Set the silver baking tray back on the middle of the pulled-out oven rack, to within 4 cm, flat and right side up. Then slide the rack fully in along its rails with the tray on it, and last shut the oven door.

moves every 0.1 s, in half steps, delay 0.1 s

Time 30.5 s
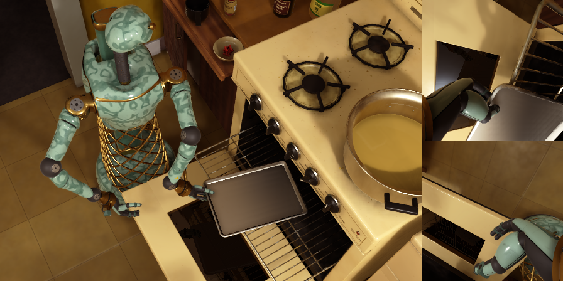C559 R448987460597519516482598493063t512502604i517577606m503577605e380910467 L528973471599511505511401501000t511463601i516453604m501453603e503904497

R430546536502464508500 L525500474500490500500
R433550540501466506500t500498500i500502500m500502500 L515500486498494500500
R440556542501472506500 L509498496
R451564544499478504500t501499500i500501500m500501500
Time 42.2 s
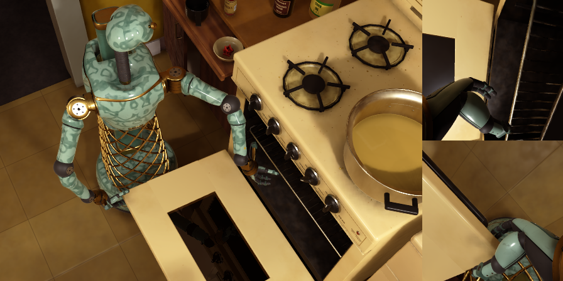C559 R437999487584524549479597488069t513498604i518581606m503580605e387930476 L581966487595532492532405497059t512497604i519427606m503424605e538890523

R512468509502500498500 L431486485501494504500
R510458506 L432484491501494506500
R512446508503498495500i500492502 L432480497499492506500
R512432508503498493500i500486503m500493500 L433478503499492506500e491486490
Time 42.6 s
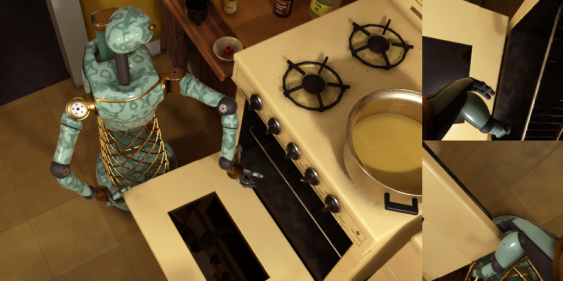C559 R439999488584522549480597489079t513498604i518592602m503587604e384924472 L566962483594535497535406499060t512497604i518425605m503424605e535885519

R517414511504500491500i500483504m500491501 L436478507501492506500
R524398513506500488500i500481504m500488501 L436476509502492508500
R529390518507500486500i500480504m500486501 L435474511500492508500
R534388521507498486500i500479504m500485501 L438472514499492506500
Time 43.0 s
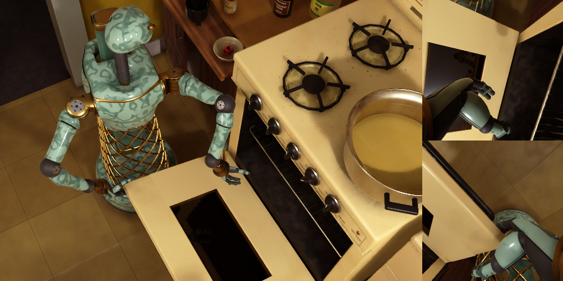C559 R442988490586515549487599493078t513498604i518589603m503589604e379911468 L551957485592540503540408500060t512497604i518425605m503424605e533880518

R540388524507498486500i500478504m501483501 L440472516501492506500
R545392527509498486500i499477503m501481501 L440472518502490508500e488486491
R546400529509498486500i500476503m501480501 L439472518502490508500e488486492
R544412529507498486500i500476502m501480500 L438474516502492508500e485486489
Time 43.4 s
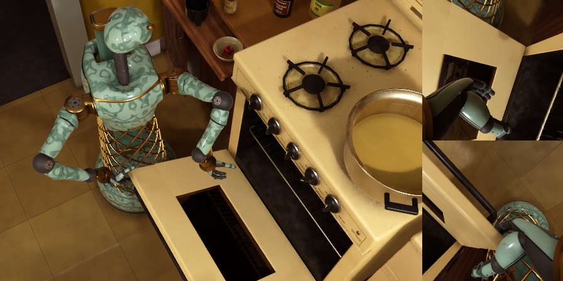C559 R448967494586507550493600497074t513498604i518584604m503585605e378898465 L537950488589544509544410502060t512497604i518425605m503424605e530875517

R536434523505498487500i500477502m501481500 L438476516502492508500
R524458515506498488500 L438476516499490506500
R507478505 L436478515499490506500
R493494495 L436478515502492508500
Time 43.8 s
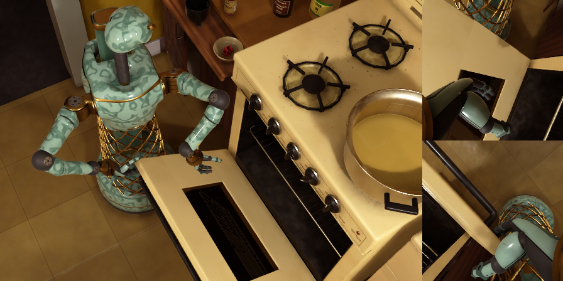C559 R452958496586502551498600499068t513498604i518579606m504579605e378895465 L523945491586548515548412505060t512497604i518425605m503424605e526871515

R473506480 L434480515502492508500
R455516463500502498500i499485500m500489499 L432484516502490508500e477496481
R450524450498506502500i499493499m500498500 L431486514502490508500e477500481
R451530437499512504500i500510500m499510501 L433488511502490508500e473498480
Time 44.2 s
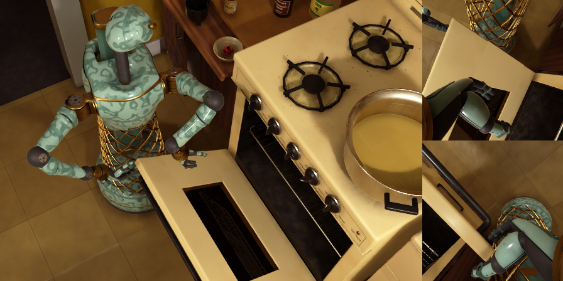C559 R444961489587501549499600500054t513498604i517563606m504567605e373893468 L508941494582553521552415507060t512497604i518425605m503424605e521868511

R454532422496518509500i501516499m500513500 L433490511502490508500e468498479
R458532413495524513500i501515499 L433490513502490508500e469500480
R461530408495528513500 L433492513500492508500
R461530410495528513500m500502500 L433494511500492508500
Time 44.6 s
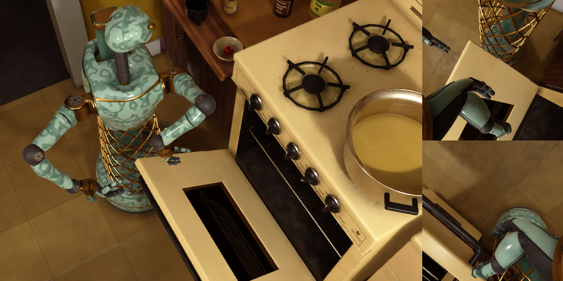C559 R434968469594509534491600498068t513498604i518579605m504580605e370894469 L492939497578557527556418510060t512497604i518425605m503424605e513868507

R466526422494524512500 L433496511502490508500
R473522436496520509500i500501500 L433500511502490508500
R481514455497514507500 L433502511502490508500
R490508474497508505500 L433502511500490508500e463514480
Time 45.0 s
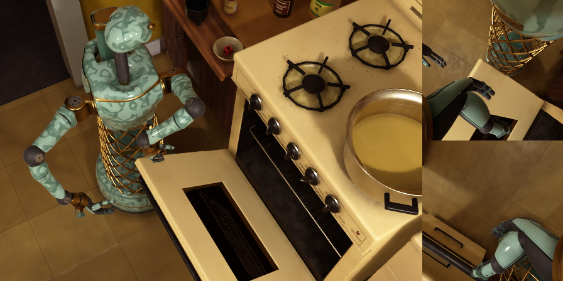C559 R428974454597516520484599497070t513498604i518581605m504580605e371896469 L477939499573560533560421513060t512497604i518425605m503424605e504868502

R498504490498504502500 L433502511500490508500
R500500500 L435502511502492508500
L449502510502494508500
L467500508499494506500
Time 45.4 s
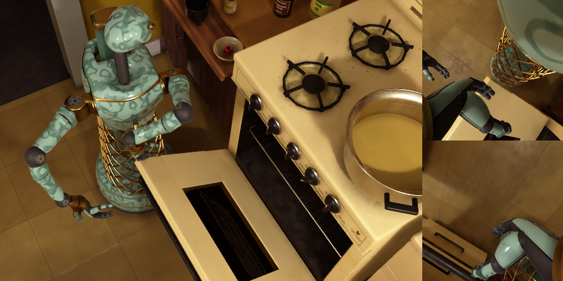C559 R427974452597517518483599497070t513498604i518581605m504580605e371896468 L463939501567563538563424516060t512497604i518425605m503424605e496870499

L484500504
hold
L500500502500500500500
hold
Li500499500
Lt514493501i501492499m500497501
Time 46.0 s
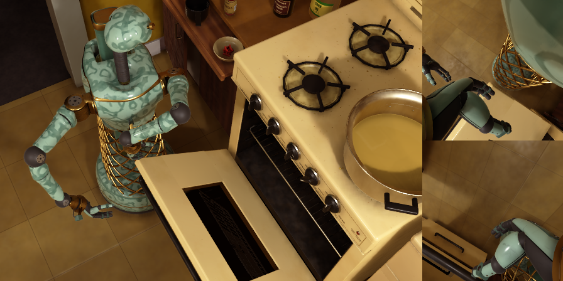C559 R427974452597517518483599497070t513498604i518581605m504580605e372896468 L460939501566564539563425517060t512497604i518425605m503424605e494870499

Lt538472495i502480495m500486500
Lt547451481i503468488m500467495
Lt533436466i503468483m501459487
Lt501438461i503476483m501466485
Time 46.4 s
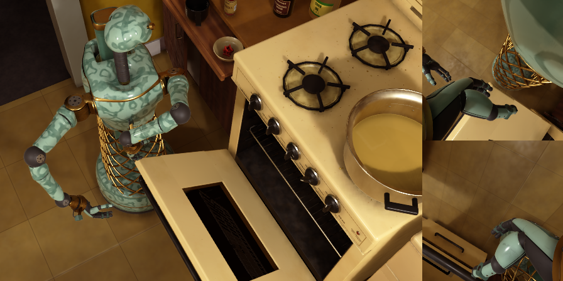C559 R427974452597517518483599497070t513498604i518581605m504580605e372896468 L460939501566564539563425517053t555466597i520400598m503402604e494870499

Lt488458473i502486488m501481488
Lt486477484i501496496m500491493
Lt494493495i500507505m500499499
Lt499500500i498525512m500515508
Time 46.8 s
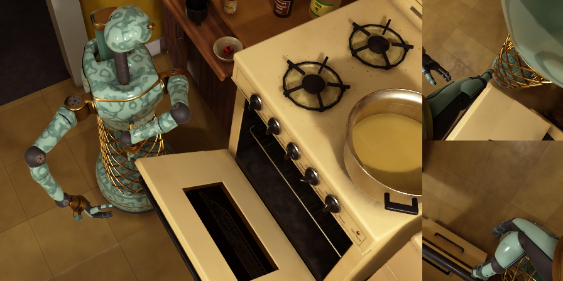C559 R427974452597517518483599497070t513498604i518581605m504580605e372896468 L460939501566564539563425517023t551414562i522382585m504375590e494870499

Lt502503503i498540507m500538511
Lt502504504i498539499m500547503
Lt504505503i499527493m500537495
Lm500519493
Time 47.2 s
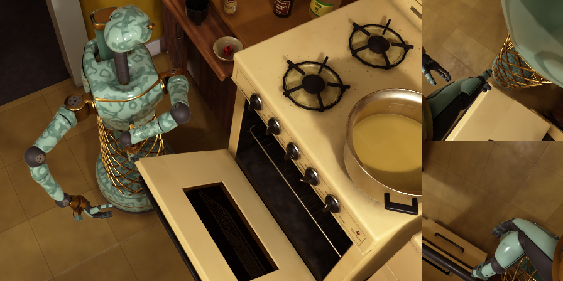C559 R427974452597517518483599497070t513498604i518581605m504580605e372896468 L460939501566564539563425517000t552417565i520425593m504417599e494870499

Lt502502501i500504497m500507496
Lt501501501
L500502502
L496512499502502500500
